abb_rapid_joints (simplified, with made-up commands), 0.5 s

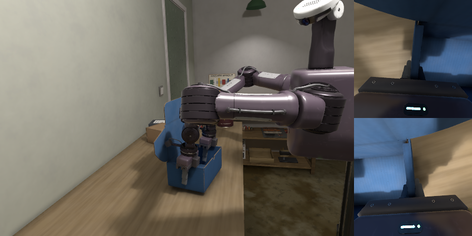R joints 102 30 -114 102 -67 -3 -18, 499 -115 54, 16 -1 -99, -3 -100 0, 10. L joints 98 31 -110 100 -70 -4 -23, 505 119 54, 15 -1 -99, -3 -100 0, 10. Torso joints 940. Base. Camera 150 893 519, 43 -87 -23, -90 -43 -5
T_ROB_R: MoveAbsJ [101.5,30.3,-113.9,102.1,-67.5,-3.1,-17.6], v10, fine, tool0;
T_ROB_R: g_MoveTo 10.3;
T_ROB_L: MoveAbsJ [98.4,31.1,-110.0,99.9,-69.9,-3.7,-23.2], v10, fine, tool0;
T_ROB_L: g_MoveTo 10.3;
Set_torso [939.8];
Set_base [0.0,0.0,0.0];

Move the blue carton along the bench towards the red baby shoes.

T_ROB_R: MoveAbsJ [101.4,30.1,-113.9,101.9,-67.4,-3.0,-17.7], v150, fine, tool0;
T_ROB_R: g_MoveTo 7.2;
T_ROB_L: MoveAbsJ [98.3,31.2,-110.0,99.9,-69.6,-3.8,-23.5], v150, fine, tool0;
T_ROB_L: g_MoveTo 7.5;
Set_base [5.5,-110.4,4.5];
